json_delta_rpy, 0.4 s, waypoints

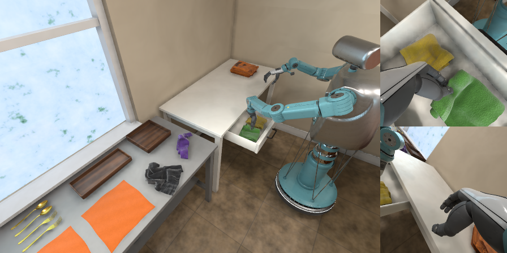R 564 -238 941, 22 11 -97, 87 43 24, 44, tips 15 18 125, 21 76 125, 4 77 125. L 517 143 728, -15 60 -79, 0 80 61, 0, tips 23 -40 124, 21 -58 126, 4 -51 123. Base. Camera 147 1337 1759, 49 -58 -65, -79 -61 -4

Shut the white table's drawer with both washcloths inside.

{"right": {"position": {"x": 0.0, "y": 0.3, "z": -0.3}, "rotation": {"roll": 0.0, "pitch": 0.2, "yaw": 0.0}, "thumb": {"thumb_x": -0.2, "thumb_y": -0.7, "thumb_z": 0.0}, "index": {"index_x": 0.0, "index_y": 0.2, "index_z": 0.0}, "middle": {"middle_x": 0.0, "middle_y": -0.1, "middle_z": 0.0}}, "left": {"position": {"x": -0.1, "y": 0.0, "z": -0.2}, "rotation": {"roll": -0.1, "pitch": 0.0, "yaw": 0.0}, "grip": 0.03, "thumb": {"thumb_x": -8.1, "thumb_y": 4.2, "thumb_z": 0.0}, "index": {"index_x": -0.1, "index_y": 0.8, "index_z": -0.9}, "middle": {"middle_x": -0.7, "middle_y": -7.2, "middle_z": 2.1}}, "base": {"forward": 0.6, "left": 0.0, "turn_left": 0.0}}
